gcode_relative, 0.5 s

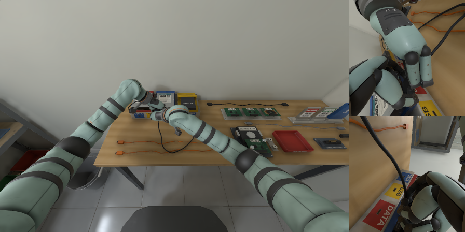R 566 81 898, 75 1 -66, -1 100 0, 0, tips 15 30 90, 15 49 91, 5 37 62. L 585 79 896, 25 0 -97, 2 100 1, 11, tips 14 -22 91, 14 -54 92, 5 -38 53. Base. Head 0 40. Camera 154 1 1349, 67 0 -74, 0 -100 0

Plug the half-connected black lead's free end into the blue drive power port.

T1 G91 G1 X9.2 Y-0.3 Z-0.4
T1 M100 (thumb) 0.1 1.2 0.7
T1 M100 (index) 0.0 0.3 0.8
T1 M100 (middle) 0.1 0.0 0.2
T2 G91 G1 X2.5 Y0.0 Z-0.3 A0.0 B0.0 C0.0 S0.0
